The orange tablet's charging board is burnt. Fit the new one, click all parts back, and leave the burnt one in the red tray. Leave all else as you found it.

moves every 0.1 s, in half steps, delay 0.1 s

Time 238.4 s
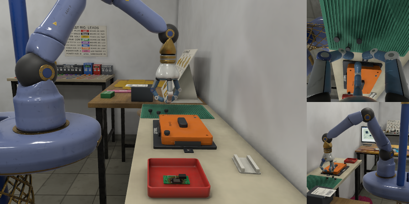C513 R514550462500600499590500457023t500481633i517510633m483510633e444446450

R502532520
R500522500
R501508498
hold
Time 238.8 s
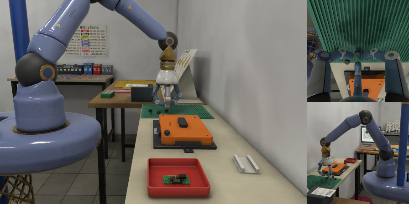C513 R514556466500600500587500450023t500481633i517510633m483510633e446449455

hold
hold
R500512500
R497524501
R497528501
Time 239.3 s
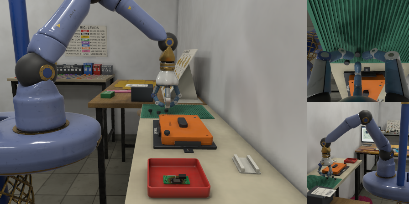C513 R514557466500600500587500451023t500481633i517510633m483510633e446450455

R500522500
R501514498
hold
hold
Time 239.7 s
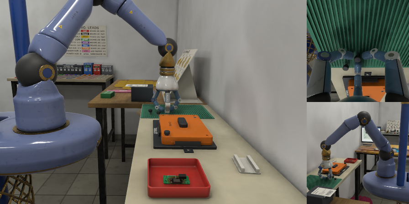C513 R514562466500600500587500451023t500481633i517510633m483510633e448451457

Rt500503500i498498500m503498500
Rt500506500i496497500m504497500
Ri496497500m504497500
Rt500505500i495498500m505497500
Rt500499500i495498500m502499500
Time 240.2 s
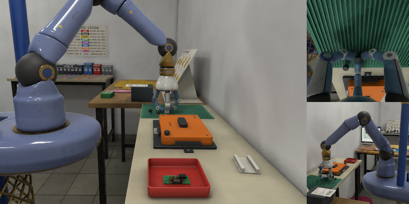C513 R514561466500600500587500451015t500485633i514508633m486508633e448451457

Rt500501499i497499498m503499498
Rt500504496i494496494m507496494
Rt500507495i492495493m510495492
Rt500505496i494496495m507496494
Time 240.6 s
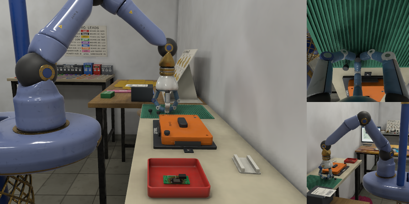C513 R514561466500600500587500451012t500486632i512507633m488507633e448451457

Rt500505498m507497496
hold
hold
R500484500m506496496
